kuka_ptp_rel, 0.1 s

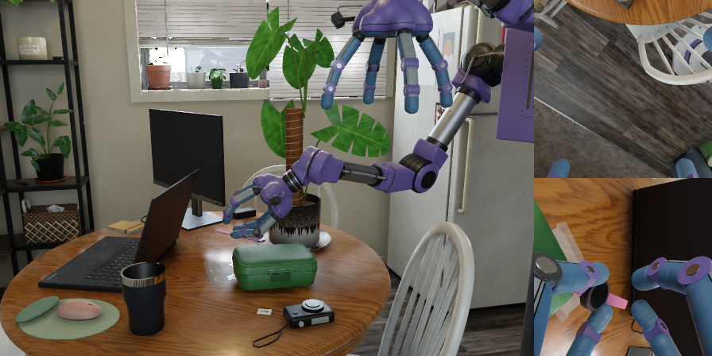R joints 23 14 81 2 -69 107, 783 -497 910, 67 -46 -58, -13 -85 52, 39, tips 0 -33 178, 26 0 175, 0 26 175, -32 3 178. L joints 98 -23 15 125 146 -155, 723 -45 1252, 0 -1 -100, -50 -86 0, 195, tips 0 110 179, 110 0 179, 0 -110 179, -110 0 179. Camera 1389 515 1299, -56 -80 -22, -81 58 -1

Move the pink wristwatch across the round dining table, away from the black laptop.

R: PTP_REL {A1 -1.65, A2 -0.32, A3 2.90, A4 3.03, A5 -0.72, A6 -3.99}
R: GRIP(23.6)
L: PTP_REL {A1 0.10, A2 0.02, A3 -0.19, A4 0.22, A5 -0.22, A6 0.17}
